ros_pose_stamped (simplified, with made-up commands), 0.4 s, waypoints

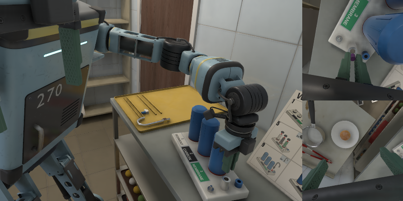R 320 -290 431, 0 0 -100, 0 100 0, 110. L 585 37 114, 0 1 -100, 64 77 1, 10. Base. Camera 500 -466 536, -25 86 -44, 95 30 4
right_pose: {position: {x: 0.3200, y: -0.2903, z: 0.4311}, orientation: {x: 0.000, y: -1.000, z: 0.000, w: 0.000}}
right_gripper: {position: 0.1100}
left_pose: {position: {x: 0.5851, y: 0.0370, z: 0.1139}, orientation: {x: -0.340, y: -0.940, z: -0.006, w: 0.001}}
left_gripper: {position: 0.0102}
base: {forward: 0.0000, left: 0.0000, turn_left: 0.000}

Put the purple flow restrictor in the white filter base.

right_pose: {position: {x: 0.3198, y: -0.2904, z: 0.4312}, orientation: {x: 0.000, y: -1.000, z: -0.001, w: 0.000}}
left_pose: {position: {x: 0.5851, y: 0.0377, z: 0.0993}, orientation: {x: -0.340, y: -0.941, z: -0.005, w: -0.002}}
left_gripper: {position: 0.0073}
base: {forward: -0.0001, left: 0.0000, turn_left: 0.000}
